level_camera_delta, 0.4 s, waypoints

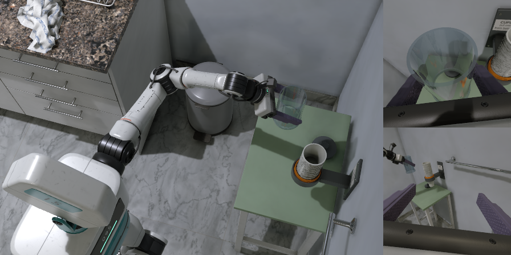R -188 1340 79, 83 21 52, 46 28 -84, 128. L 276 1469 780, 76 64 1, 2 0 -100, 84. Base. Camera 1782, -4 90 44, 100 4 0

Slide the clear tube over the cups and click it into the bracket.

R500500500 L520408425500515499492 B500500500
